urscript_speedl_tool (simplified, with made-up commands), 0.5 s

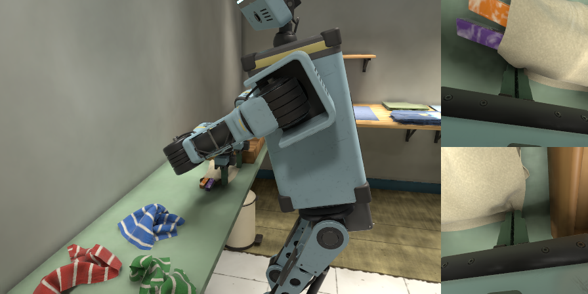R 67 535 1312, -1 100 0, 29 1 96, 2. L 1 534 1142, 0 100 1, 29 -1 96, 3. Base. Camera 548, -1 32 95, 100 3 0

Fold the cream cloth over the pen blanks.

right: speedl(in_tool([0.018, -0.003, -0.072, 0.00, -0.01, -0.02]), a=5)
right: rq_move(246)
left: speedl(in_tool([0.008, 0.000, -0.071, 0.01, 0.00, 0.00]), a=5)
left: rq_move(245)
set_base([0.000, 0.000, 0.000])
